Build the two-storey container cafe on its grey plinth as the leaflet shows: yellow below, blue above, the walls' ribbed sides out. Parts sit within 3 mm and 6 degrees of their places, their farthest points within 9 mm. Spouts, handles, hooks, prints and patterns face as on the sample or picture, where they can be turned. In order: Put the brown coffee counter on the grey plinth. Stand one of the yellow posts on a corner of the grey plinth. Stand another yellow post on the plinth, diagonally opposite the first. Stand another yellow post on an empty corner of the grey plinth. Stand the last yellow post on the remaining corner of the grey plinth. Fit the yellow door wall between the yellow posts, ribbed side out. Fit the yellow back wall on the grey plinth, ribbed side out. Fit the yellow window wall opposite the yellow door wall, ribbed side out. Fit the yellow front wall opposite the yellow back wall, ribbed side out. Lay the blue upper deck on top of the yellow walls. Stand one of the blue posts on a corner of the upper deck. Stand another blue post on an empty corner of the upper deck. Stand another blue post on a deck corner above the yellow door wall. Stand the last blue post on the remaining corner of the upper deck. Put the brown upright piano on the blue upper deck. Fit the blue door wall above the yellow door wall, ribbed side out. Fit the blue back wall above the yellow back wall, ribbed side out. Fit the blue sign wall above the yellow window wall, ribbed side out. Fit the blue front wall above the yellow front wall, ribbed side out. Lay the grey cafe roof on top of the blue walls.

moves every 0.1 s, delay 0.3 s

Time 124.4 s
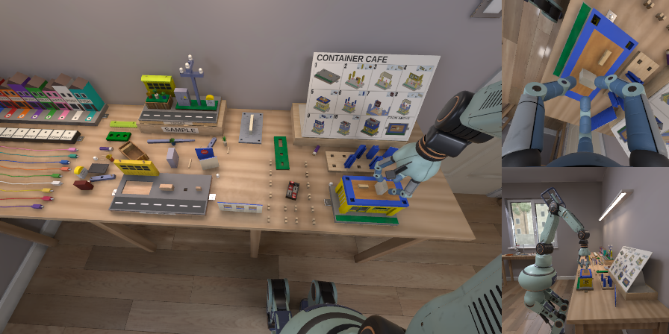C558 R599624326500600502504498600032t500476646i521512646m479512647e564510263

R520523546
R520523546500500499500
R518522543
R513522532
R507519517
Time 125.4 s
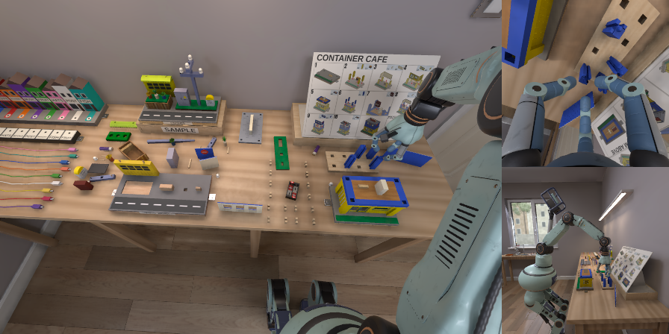C558 R613641357500600500504500600032t500476646i521512646m479512647e578533292

R501505499500501500500
R502510499
R501515499
R500517500
R500515500
R500512500
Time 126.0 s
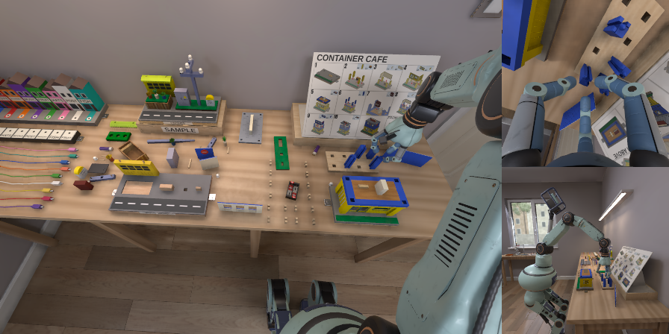C558 R613647357500600500505500600032t500476646i521512646m479512647e579534293

R500508500
R500504500
hold
hold
hold
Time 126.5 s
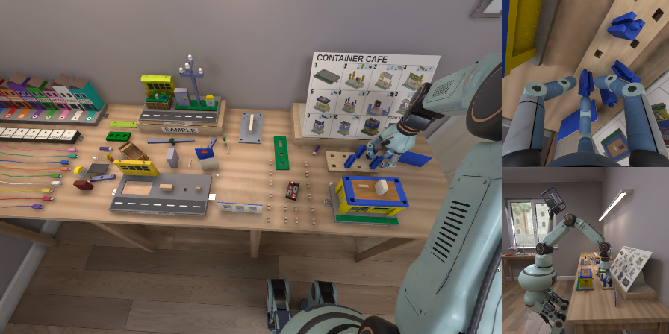C558 R613651357500600500505500600032t500476646i521512646m479512647e580537295

Rt500505500i496498500m504497500
hold
Ri496498500m504497500
Rt500505500i496497500m505498500
Rt500505500i496498500m505498500
Ri496497500m505498500
Rt500505500i500501500m500500499
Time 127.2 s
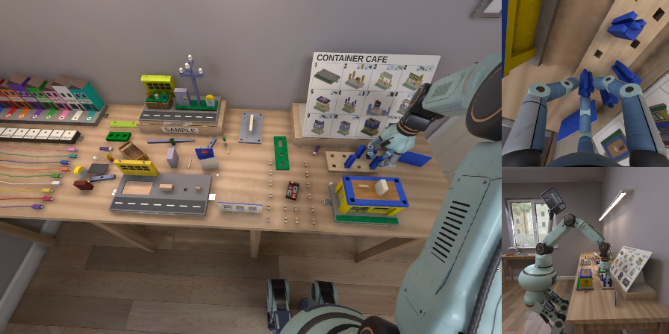C558 R613651357500600500505500600022t500481646i517510646m483509647e580537295

Rt500502499i496498498m504498498
Rt500505497i491495495m509495495
Rt500507496i486492493m514492493
Rt500507496m514493493
Ri487494494m513495494
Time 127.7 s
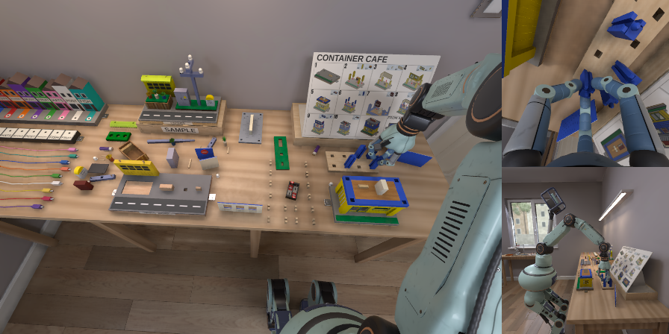C558 R613651357500600500505500600017t500486646i516509647m485508647e580537295

Ri487495494
Ri487496494m513496494
hold
R500496500
R500489500
R500478500
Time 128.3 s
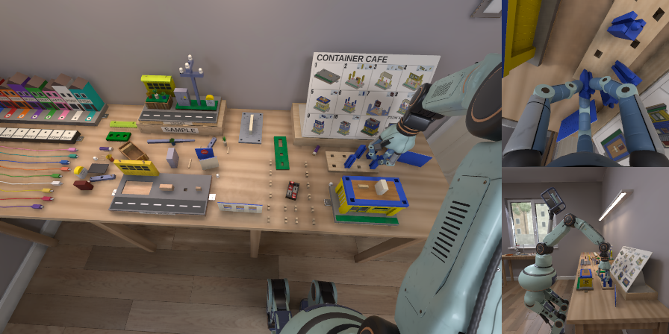C558 R613651357500600500505500600013t500487645i515507646m486507646e580537295

R500467500
R500458500i486496494m514497494
R500452499
R500454490
R499463475
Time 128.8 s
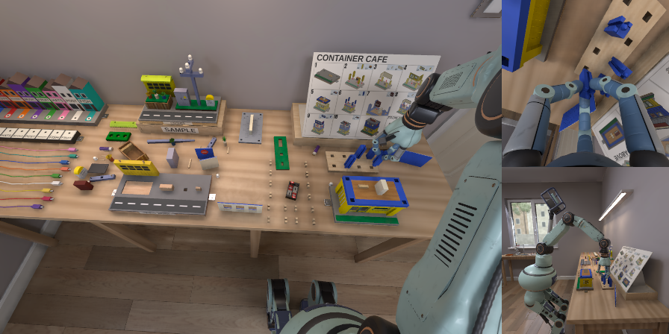C558 R613637357500600501505499600013t500488645i515507646m486507646e578531290

R499474461t500505498i486496493m514496493
R499488452500499500500i485496493
R499497449t500504498
R499499448501500500500i486496493
R499499449
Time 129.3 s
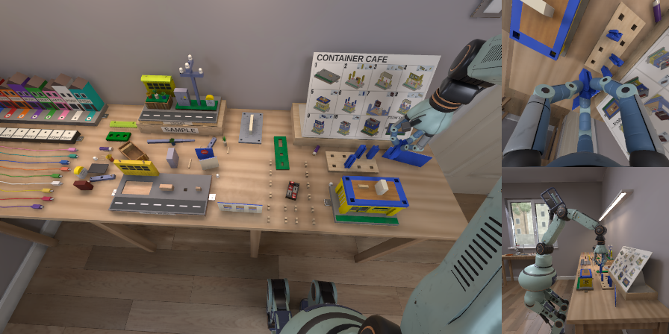C558 R613620342500600501505499600013t500488645i515508646m486507646e572517275

R499499450500500499500
R499503458m514497493
R499509473i486497493
R500509488
R500505496
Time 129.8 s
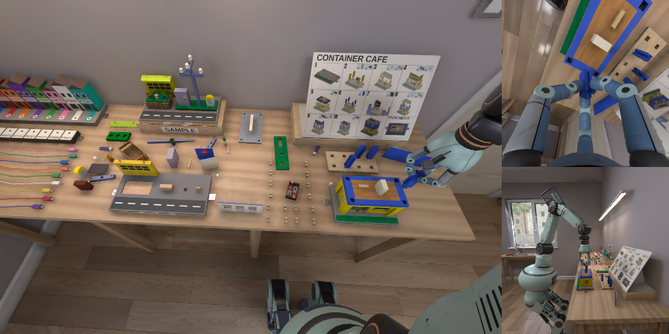C558 R613620317501600503505497600014t500488645i515508646m486507646e565508259

Rt500503499
R500500500
hold
Rm515497493
hold
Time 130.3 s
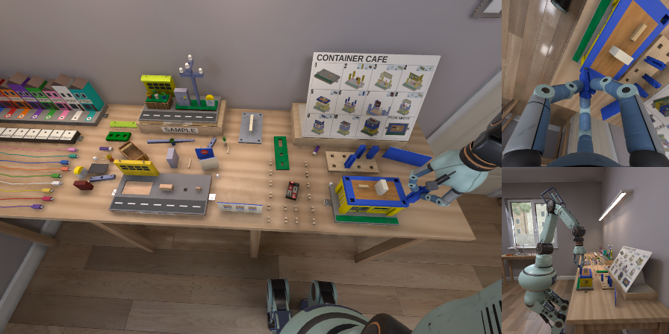C558 R612623311501600502505498600014t500488645i515508646m486507646e565508258

R500503500502499499500
R501506500504499499500i485497493
R501505500
R500504500
R500504500
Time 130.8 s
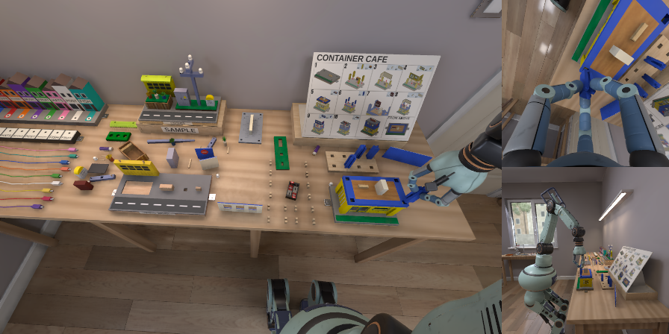C558 R613624312502600506504494600014t500488645i515508646m486507646e565508258

R500504500t500503499
R500504500
R500504500
Rt500502499m515498493
hold
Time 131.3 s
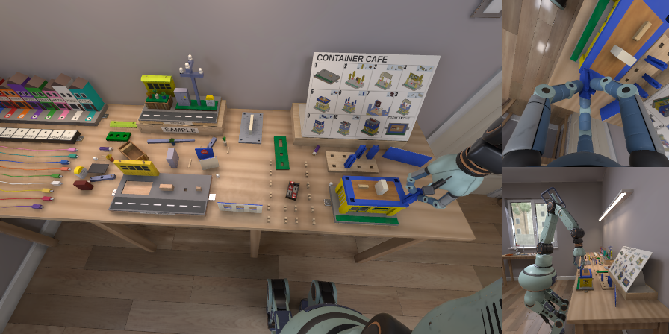C558 R613626312502600506504494600014t500488645i515508646m486507646e566508259

hold
Rt500507496i478493488m522494488
R500502499t500510495i476492486m525493486
R500505499500499499500i475492485m525493485
R500507499
R500507499i476493487m524493486
R500508499t500507496
R500508500
